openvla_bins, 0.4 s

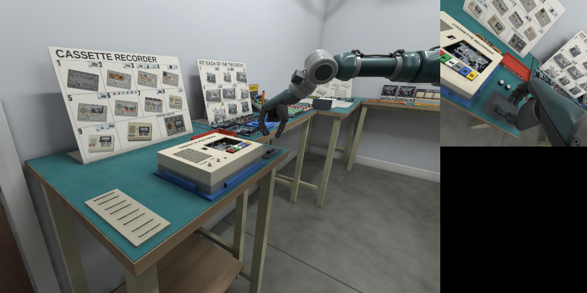R 162 -44 669, -3 94 33, -78 -23 58, 22, tips 15 28 124, 24 65 125, 6 65 125, -10 40 66, -21 40 59. Base. Camera 253, 3 -94 -34

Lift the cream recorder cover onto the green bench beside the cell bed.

98 117 101 128 178 146 169 128 111 128 128 145 128 128 146 128 128 128 128 128 128 128 128 128 128
